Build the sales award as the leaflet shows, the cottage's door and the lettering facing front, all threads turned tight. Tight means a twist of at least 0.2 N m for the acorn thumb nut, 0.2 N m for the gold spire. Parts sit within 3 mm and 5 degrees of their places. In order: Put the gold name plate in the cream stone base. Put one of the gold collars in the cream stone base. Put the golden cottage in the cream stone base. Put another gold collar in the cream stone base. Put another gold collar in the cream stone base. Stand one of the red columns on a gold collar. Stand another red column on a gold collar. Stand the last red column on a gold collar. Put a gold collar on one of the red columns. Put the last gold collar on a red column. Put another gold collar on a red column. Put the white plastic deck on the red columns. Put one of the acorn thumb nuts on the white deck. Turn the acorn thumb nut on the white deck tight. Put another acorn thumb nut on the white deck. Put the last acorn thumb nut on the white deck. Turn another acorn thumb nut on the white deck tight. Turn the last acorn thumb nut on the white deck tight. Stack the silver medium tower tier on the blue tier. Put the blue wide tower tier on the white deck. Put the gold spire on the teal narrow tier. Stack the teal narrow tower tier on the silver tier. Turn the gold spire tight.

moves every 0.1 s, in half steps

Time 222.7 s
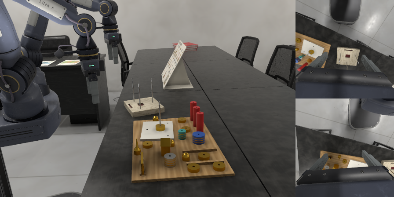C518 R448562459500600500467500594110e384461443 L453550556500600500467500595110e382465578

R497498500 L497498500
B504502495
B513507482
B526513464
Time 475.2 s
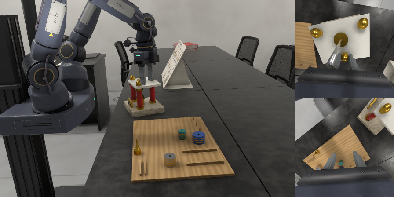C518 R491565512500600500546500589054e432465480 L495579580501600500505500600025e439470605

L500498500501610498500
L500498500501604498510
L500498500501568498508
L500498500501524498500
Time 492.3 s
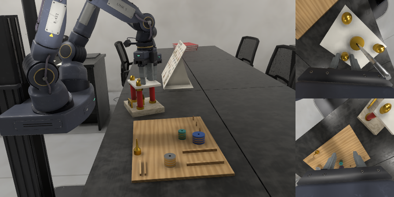C518 R491565512500600500546500589054e432465480 L495579580501600500416501554033e438469599

L498500499500432500500
L498498499500476500500
L497498500500536500500
L497498500500582500500
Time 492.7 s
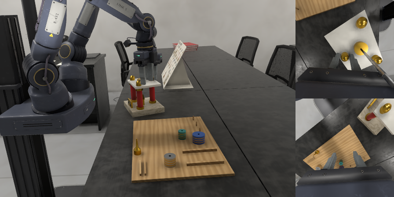C518 R491565512500600500546500589054e432465480 L495579580501600500407501536033e438469597

L497500500500606500500
L498500499501610498500
L500498500501610498500
L498498499500610500500
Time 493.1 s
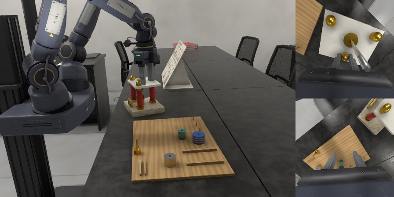C518 R491565512500600500546500589054e432465480 L495580580501600500449501586025e439470603

L498498499500610500500
L498498499501610498495
L498498499501612498500
L498498499503604500510
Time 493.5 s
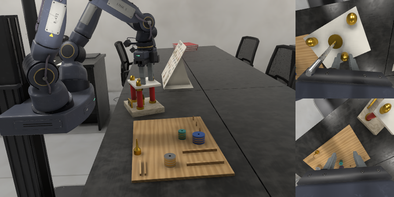C518 R491565512500600500546500589054e432465480 L495580580501600499534501594025e440472608

L498498499503568500508
L498498499500522500500
L498498499500464500500
L499498502500418500500
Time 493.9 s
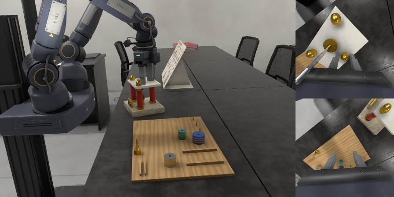C518 R491565512500600500546500589054e432465480 L495580580500600499552500586035e440473609

L497498500500394500500
L497498500500388500500
L498500499500388500500
L498500499500390500500
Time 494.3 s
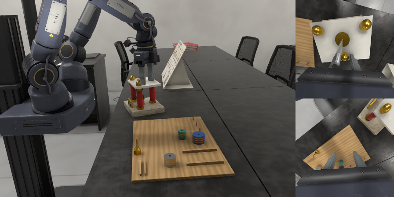C518 R491565512500600500546500589054e432465480 L495579580500600500488500599033e439470604

L498498499498390499500
L498498499498390499500
L497498500500390500500e499494477
L497500500500396500488
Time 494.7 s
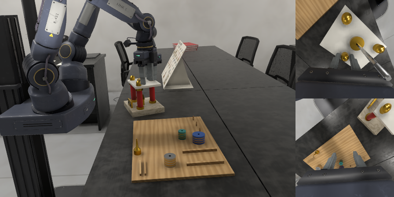C518 R491565512500600500546500589054e432465480 L495579580501600500416501554033e439469598

L499498502500430500500
L498498499500476500500
L498498499500536500500
L498500499500584500500
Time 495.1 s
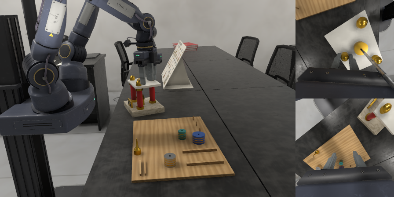C518 R491565512500600500546500589054e432465480 L495579580501600500407501536026e438469597

L498500499500608500500
L498500499500612500500
L498500499500612500494
L498500499501610498500
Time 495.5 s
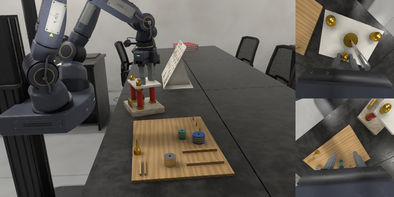C518 R491565512500600500546500589054e432465480 L495579580500600500458501591025e439470603

L498500499501610498500
L498500499500608500500
L498500499500608500500
L498500499500606500510
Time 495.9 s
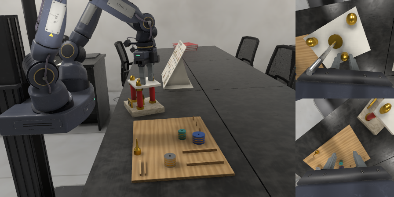C518 R491565512500600500546500589054e432465480 L495579580501600499534500594025e440472608

L498500499501568498508
L498500499501530498500
L498500499500506500500
hold
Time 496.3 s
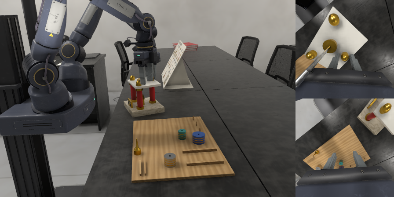C518 R491565512500600500546500589054e432465480 L495580580501600500561500579035e440473610

L499498502
hold
hold
hold
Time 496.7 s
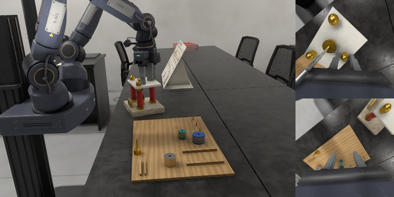C518 R491565512500600500546500589054e432465480 L495580580501600499561500579033e440473610

L498498499500456500500
L498498499500414500500
L498498499500390500500
L498498499500390500500
